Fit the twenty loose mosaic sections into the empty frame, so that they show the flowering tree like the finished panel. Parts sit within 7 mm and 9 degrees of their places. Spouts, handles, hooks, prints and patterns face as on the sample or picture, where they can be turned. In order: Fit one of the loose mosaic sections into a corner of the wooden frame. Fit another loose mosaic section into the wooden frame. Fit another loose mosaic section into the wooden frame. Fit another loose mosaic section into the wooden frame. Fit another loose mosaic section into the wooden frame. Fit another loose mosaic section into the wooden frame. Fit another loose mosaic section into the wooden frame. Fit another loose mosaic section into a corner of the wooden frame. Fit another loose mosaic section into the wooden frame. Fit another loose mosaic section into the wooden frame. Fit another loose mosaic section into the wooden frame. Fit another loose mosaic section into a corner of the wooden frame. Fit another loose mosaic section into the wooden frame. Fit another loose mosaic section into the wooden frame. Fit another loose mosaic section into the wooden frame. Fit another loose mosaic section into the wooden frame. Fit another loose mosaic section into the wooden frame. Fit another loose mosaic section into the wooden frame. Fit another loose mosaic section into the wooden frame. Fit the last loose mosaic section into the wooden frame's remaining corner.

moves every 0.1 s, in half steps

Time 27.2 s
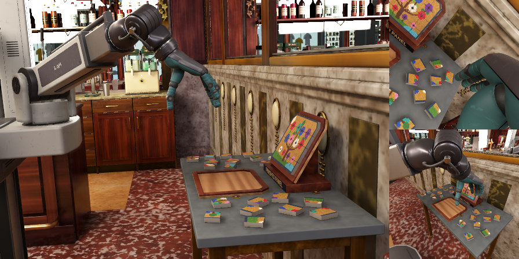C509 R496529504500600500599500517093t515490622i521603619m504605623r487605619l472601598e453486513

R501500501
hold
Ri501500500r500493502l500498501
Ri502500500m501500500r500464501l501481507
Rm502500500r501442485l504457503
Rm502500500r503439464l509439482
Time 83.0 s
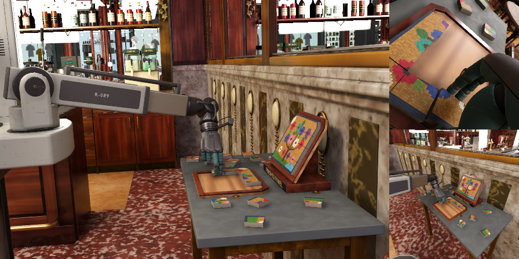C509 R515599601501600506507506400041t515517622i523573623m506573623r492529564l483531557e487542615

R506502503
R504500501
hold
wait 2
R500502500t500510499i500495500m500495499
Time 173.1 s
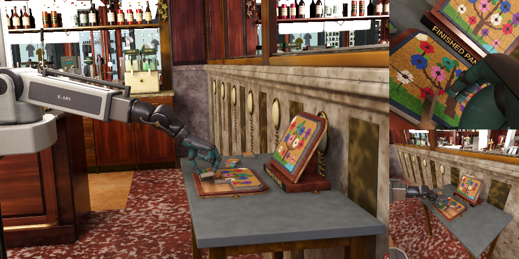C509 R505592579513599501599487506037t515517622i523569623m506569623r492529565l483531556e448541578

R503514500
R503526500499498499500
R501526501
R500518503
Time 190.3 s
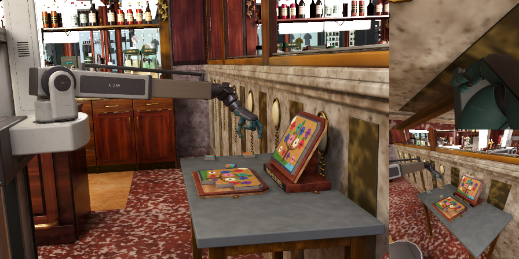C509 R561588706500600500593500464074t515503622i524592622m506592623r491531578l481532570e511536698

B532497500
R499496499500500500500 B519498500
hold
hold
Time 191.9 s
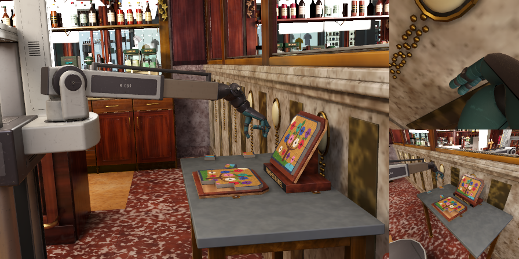C509 R565588707500600499598500518059t515512622i523586623m506586623r492531577l482532569e517535687

R510500509503434500500i500501500m500501500r500500501
R518500513501434501500
R525498517501434501500m500502500
R529500518503440500500
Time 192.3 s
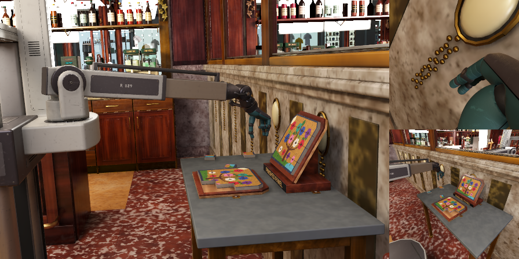C509 R569588710500600499578500562066t515507622i524588623m506588623r492531579l482533570e526535679

R528500520503448500500
R523500516500460500500
R518498510500472500500
R510498504501486501500
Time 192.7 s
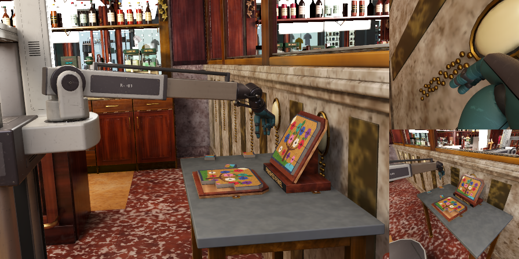C509 R574588713500600499559500580066t515507622i524588623m506588623r492531579l482533570e537536679

hold
hold
hold
R485500489500512500500
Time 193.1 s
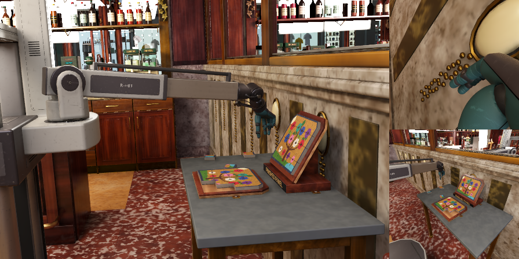C509 R574588713500600500560500580066t515507622i524588623m506588623r492531579l482533570e538536678

R471500479500524500500
R456498468500538500500
R449498464500550500500
R449500464500560500500
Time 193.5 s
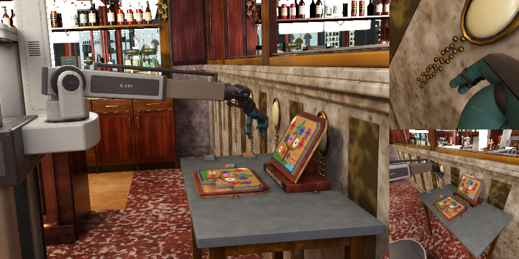C509 R564588707500600500582500558066t515507622i524588623m506588623r492531579l482533570e524536676

R457500467500566500500
R472500474500564500500
R487500485499556499500
R497500492497542500500
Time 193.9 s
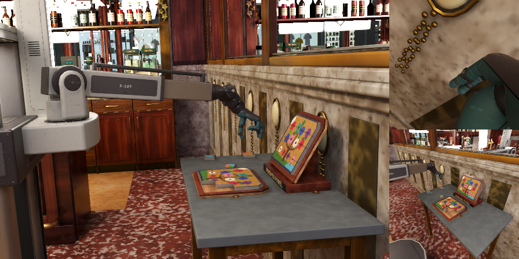C509 R558588702501600500598499518066t515507622i524588623m506588623r492531579l482533570e511536680

R501500496499530501500
hold
R503500500500504500500
hold
hold
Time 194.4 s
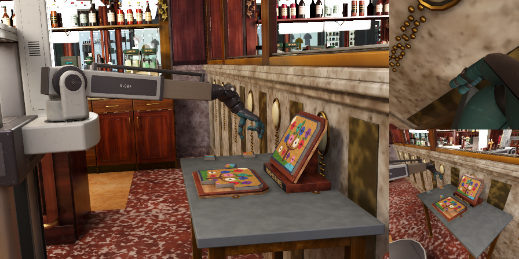C509 R559588702500600500600500508066t515507622i524588623m506588623r492531579l482533570e510535683

R492500509500510500500
R483500522500520500500
R472500537500532500500
R467498546500540500500
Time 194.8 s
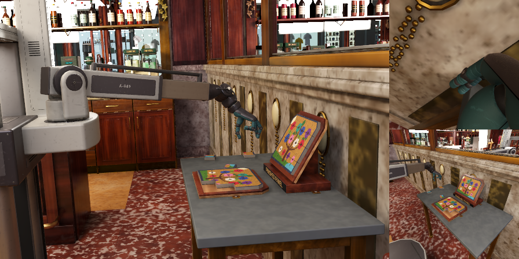C509 R555589707500600500600500494066t515507622i524588623m506588623r492531579l482533570e507536690

R471498538499536501500
R480500525499524501500
R491500513500512500500
hold
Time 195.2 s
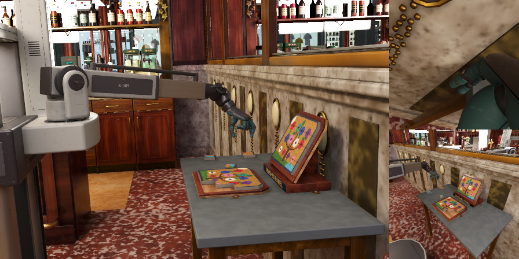C509 R551588713500600500597500476066t515507622i524588623m506588623r492531579l482533570e503535701

R501500499
hold
R500500500
R501500511500506500500
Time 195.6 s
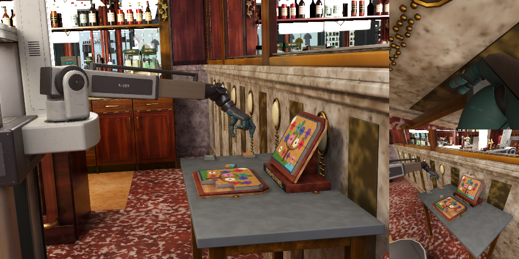C509 R550588713500600500597500475066t515507622i524588623m506588623r492531579l482533570e503536701

R498500526500510500500
R495500541500516500500
R494500551500520500500
R497500545500518500500
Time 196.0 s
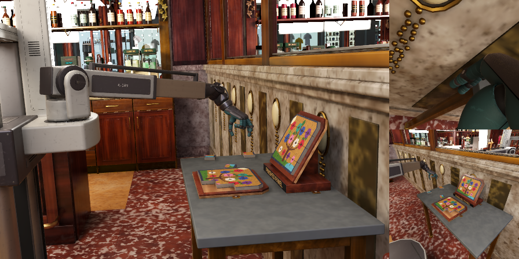C509 R549589723501600500593499463066t515507622i524588623m506588623r492531579l482533570e503536711

R499498531500514500500
R499498516
hold
R500500497
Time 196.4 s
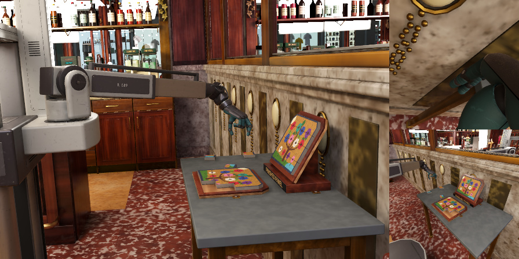C509 R549588726501600500591499459066t515507622i524588623m506588623r492531579l482533570e504536717

hold
R501500496
R502500480500496503500
R501500457500492503500
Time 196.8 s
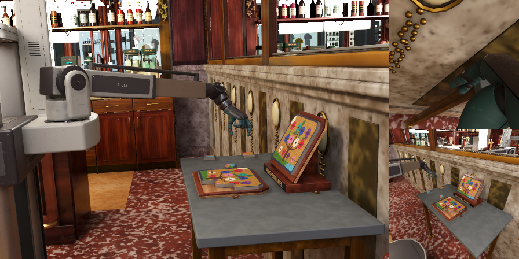C509 R549589723500600500592500460066t515507622i524588623m506588623r492531579l482533570e504536715

R501498428500486500500
R498498407501480499500
R499500388500476500500
R500500378500474500500
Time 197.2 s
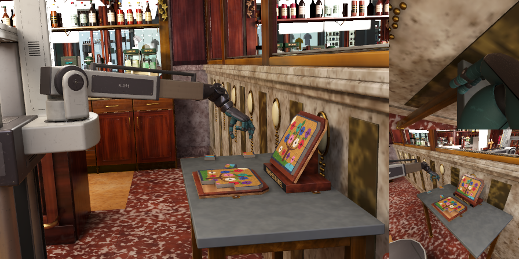C509 R549589702500600500597500475066t515507622i524588623m506588623r492531579l482533570e501535695

R501500374500472500500
R501498374500474500500
R500498384500476500500
R499500400500478500500
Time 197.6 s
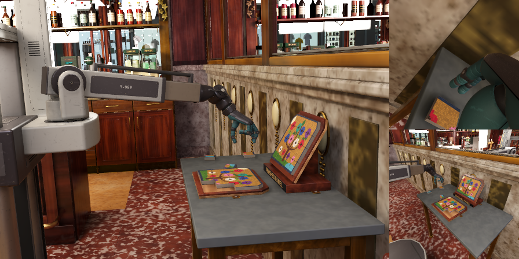C509 R548588677500600500600500494066t515507622i524588623m506588623r492531579l482533570e499535666

R501500425500484500500
R502500448500490500500
R501500472
hold
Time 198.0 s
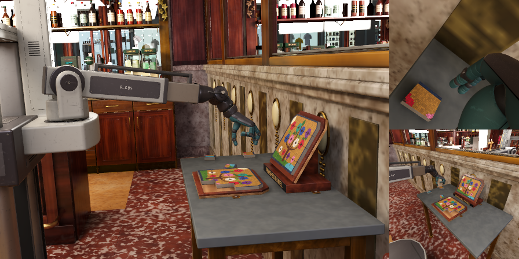C509 R548588668500600501600500501066t515507622i524588623m506588623r492531579l482533570e498535654

hold
hold
R512518516t500505500m500496500
R521536533500504500500t500506500i500498500m500495500
R521550533m500495500
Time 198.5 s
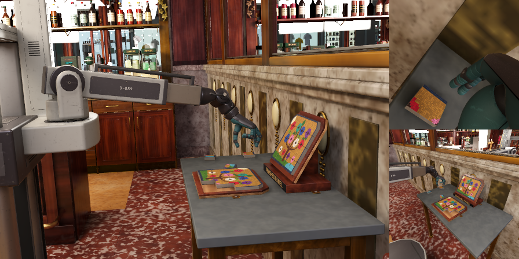C509 R550592671500600500600500500061t515510622i524587623m506586623r492531579l482533570e501538657

R515552522500502500500i500497500m500495500
R508540510i500496500m500495500
R503522503i500496500m500495500
R501510499t500502500i500496500m500495500
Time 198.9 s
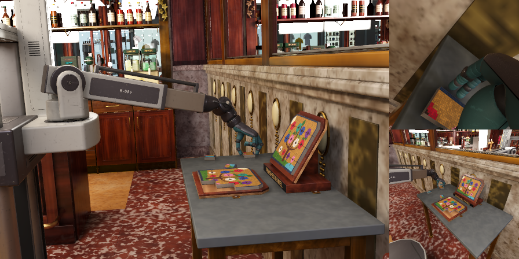C509 R552600674500600500600500499054t515513622i523584623m506580623r492531579l482533570e503545661

Rt500503500i500497500m500495500
Ri500497500m500495500
Rt500503500i500497500m500495500
Rt500503500i500497500m500495500
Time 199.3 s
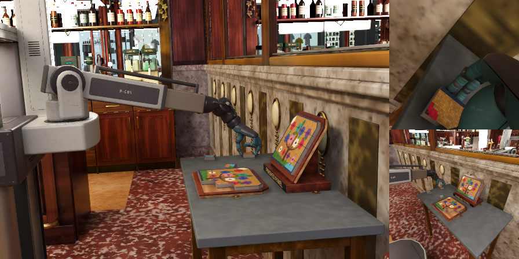C509 R552601674500600500600500499046t515516622i523579623m506574623r492531579l482533570e503546661

Ri500496500m501500500
Rt500498500i500495500
Ri500494500m500501500
Ri500494500
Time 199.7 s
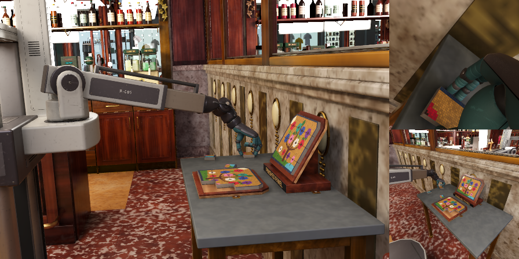C509 R552601674500600500600500499044t515515623i523574623m507574623r492531579l482533570e503546661

Ri500493500
Rt501509499i500496500m500496499r500500498l501500500
Rt501517497i499495499m500492498r500499496l501499497
Rt502523495i499492498m500490497l502499496
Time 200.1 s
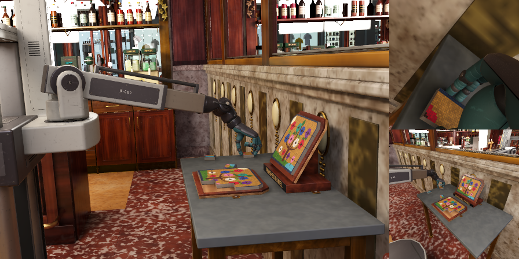C509 R552601674500600500600500499041t515516622i524572623m506572623r492531577l482532570e503546661

Ri499490498r500499496
Rt502521495i499487497m499490497r500499496l502499496
Rr500499496l501499496
Ri499488498r500499496l501499496
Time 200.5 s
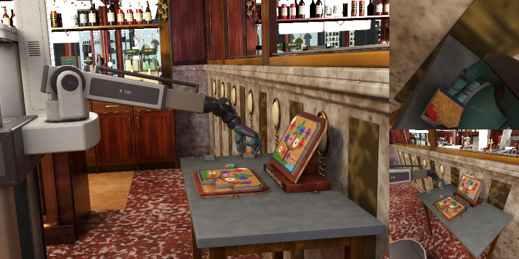C509 R552601674500600500600500499040t515517622i524571623m506572623r492529572l483531563e503546661

Rr500499496l501499496
Rr500499496l501500496
R500496497t501521495r500499496
R498480496500502500500r500499496l500500498
R497462489500504500500r500500496l500500498
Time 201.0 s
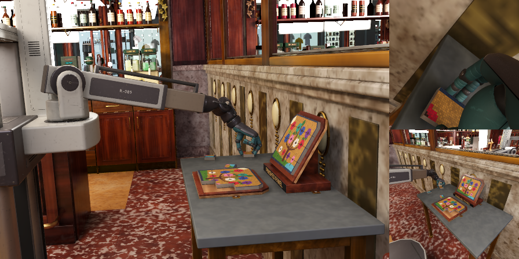C509 R552600674500600500600500499040t515517622i524571623m506572623r492528568l484530559e502544660

R484460458501514501500
R469466424503526500500
R458480397504534501500r500500497l500501500
R453492385504540501500
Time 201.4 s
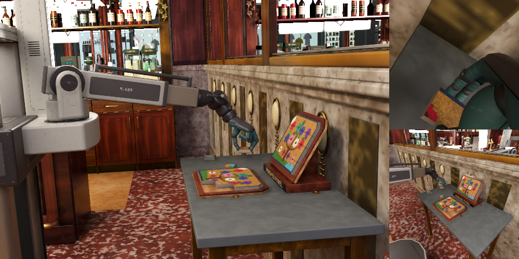C509 R548593663500600502599500485040t515517622i524571623m506572623r492528566l483530557e496538651

R453500376503542503500
R454500375503544503500
R455500373504544504500
R458500373504544504500
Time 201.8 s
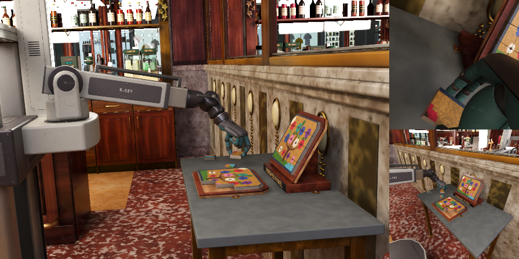C509 R536592634500600506588503452040t515517622i524571623m506572623r492528564l483531556e487537634

R461502373503544503500
R464502373502544504500
R467500370503546506500
R469500370503546506500
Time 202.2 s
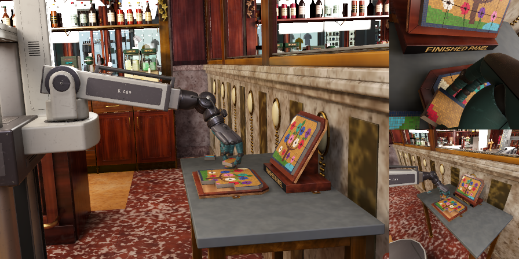C509 R529593611500600509571507429040t515517622i524571623m506572623r492528564l483531556e483536617

R472500370503546506500
R475500370503546508500
R478500369503546508500
R479502371502546507500
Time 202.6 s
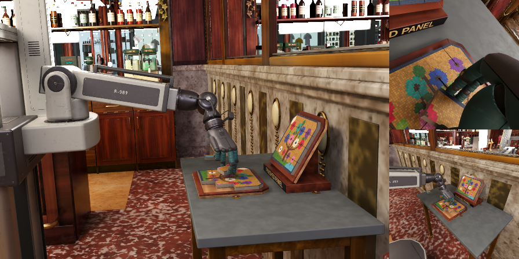C509 R523592583499599513543512411040t515517622i524571623m506572623r492528564l483531556e484535598

R484506380502542507500
R489508396502536507500
R493506421502528504500
R496504445500518503500t503521495m500490497
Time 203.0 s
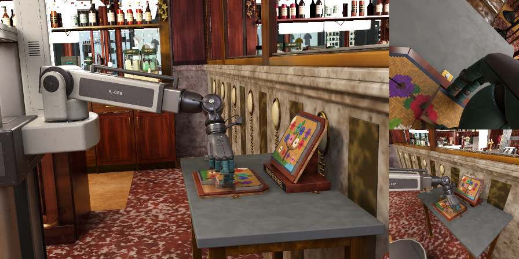C509 R519594558500599517513516402040t515517622i524571623m506572623r492528564l483531556e488535582

R499502472500510503500
hold
hold
R503500500
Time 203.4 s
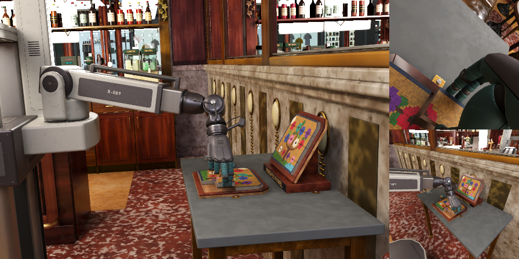C509 R519594554499599517508517402040t515517622i524571623m506572623r492528564l483531556e489536579

hold
hold
Ri498487497
hold
hold
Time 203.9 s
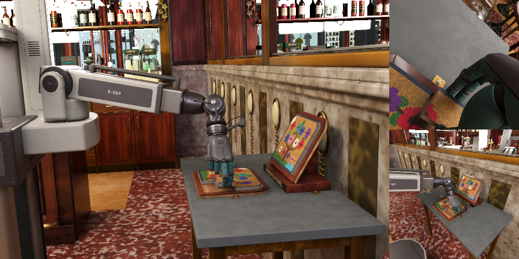C509 R519594554499599517509517402040t515517622i524571623m506571623r492528564l483531556e490536579

R500504503
R499506504
R500510503501500501500
R501512501
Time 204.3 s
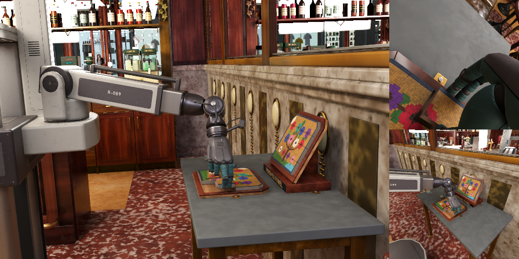C509 R518596555499599517508517402040t515517622i524571623m506571623r492528564l483531556e489537579

R503512500
R503510500
R504508501
R504504501
